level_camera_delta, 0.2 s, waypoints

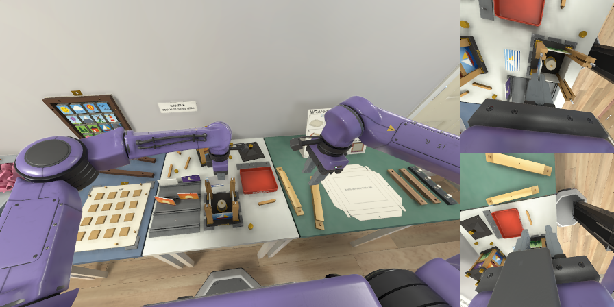R 252 399 271, 0 100 0, 13 0 -99, 34. L -36 506 342, 0 100 -1, 10 0 -99, 2. Base. Camera 701, 0 74 67, 100 0 0

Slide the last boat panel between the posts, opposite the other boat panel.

R500500500 L500541500501500500498
